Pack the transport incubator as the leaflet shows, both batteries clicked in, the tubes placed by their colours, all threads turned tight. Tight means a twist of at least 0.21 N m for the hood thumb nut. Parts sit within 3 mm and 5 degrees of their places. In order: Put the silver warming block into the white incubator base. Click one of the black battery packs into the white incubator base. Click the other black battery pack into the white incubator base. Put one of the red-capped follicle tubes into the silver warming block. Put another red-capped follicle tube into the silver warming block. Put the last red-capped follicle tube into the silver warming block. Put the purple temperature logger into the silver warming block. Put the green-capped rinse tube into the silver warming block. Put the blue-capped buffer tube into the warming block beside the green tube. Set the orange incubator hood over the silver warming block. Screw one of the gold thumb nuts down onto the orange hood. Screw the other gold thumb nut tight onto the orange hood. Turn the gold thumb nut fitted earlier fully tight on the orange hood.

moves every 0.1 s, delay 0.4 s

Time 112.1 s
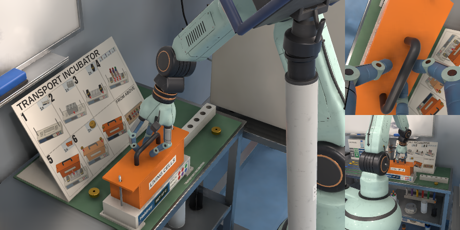C537 R483730531469594486421482558035t500474646i521512646m478512646e555610506

R506479503500497500500
R503475500502485498500
R497477497504471497500
R488479496505462496500t500504499i496498499m504497499
R481484497506459496500t500501500i500501500m499500500
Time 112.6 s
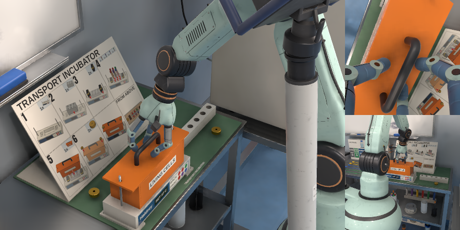C537 R484729531469594487421482558040t500472646i524514646m476514646e557610505

R474492499506457498500t500504499i496498499m504498499
R470501500506457499500t500499501i501500501m499501501
R469511500506457500500
R468517500506458501500
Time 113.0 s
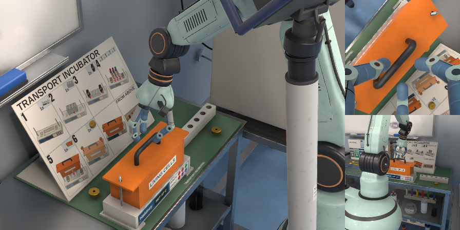C537 R482718530481596481403484516037t500474646i523513646m477513646e555610504

R468522500505458502500t500499500
R469526500505458502500
R470529500505457502500
R471529499505457503500
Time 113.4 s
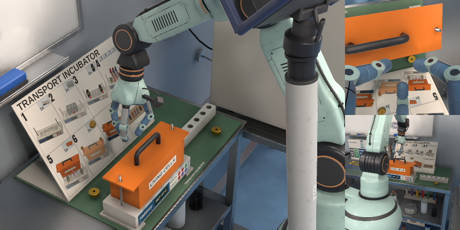C537 R471718530493598482410486459036t500474647i523513646m477513646e545616508

R474531497505457504500
R478532496505457504500
R484532493505457504500
R490532492505460504500
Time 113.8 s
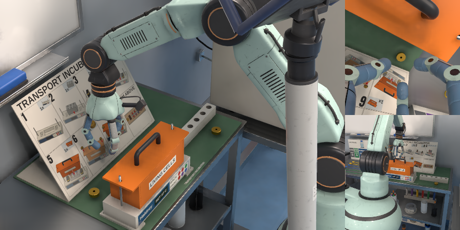C537 R458729530502599487453489412038t500473647i523513647m476514647e529628510

R496530492504469503500
R500524494503481503500
R501513497502492502500
R501504499
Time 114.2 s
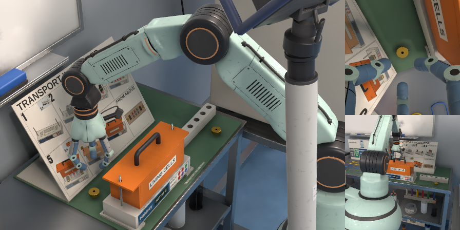C537 R448743529503600496517495402038t500473647i524513647m476514647e519637509

hold
R500500500
R500501500
R501506500499500500500
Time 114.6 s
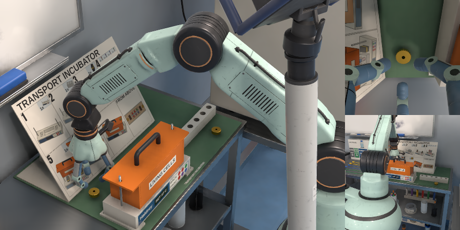C537 R447753526500600501548501412038t500473647i524513647m476514647e516640508

R502511501
R502515501
R501517500
R500517500
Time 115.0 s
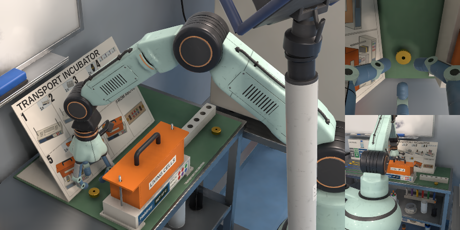C537 R447754526500600501547501412038t500473647i524513647m476514647e516640508

R499516500
R500514500
R500510500
R500505500
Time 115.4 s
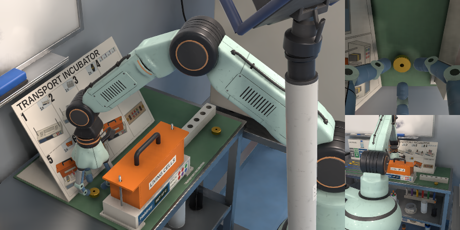C537 R448760526500600500548500412038t500473647i524513647m476514647e514643509

hold
hold
Rt500505500i495498500m504497500
hold
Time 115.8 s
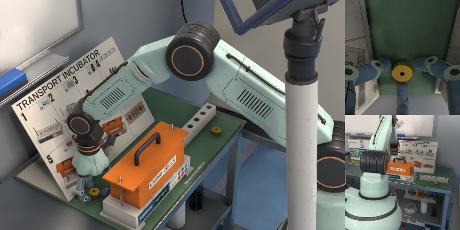C537 R448766526500600500547500412038t500473647i524513647m476514647e512647510

Rt500505500i495497500m505497500
Rt500505500i495497500m505498500
Rt500505500i495497500m505498500
Rt500501500i498499500m505497500
Rt500506497i492495496m508495496
